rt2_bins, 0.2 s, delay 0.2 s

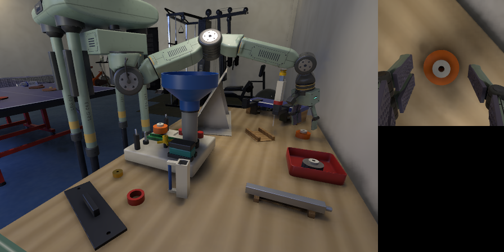R 773 476 64, 12 25 -96, 90 -43 0, 69. Base. Camera 934 -394 313, -65 68 -34, 72 69 0

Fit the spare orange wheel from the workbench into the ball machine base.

0 128 128 119 128 128 128 109 128 128 128
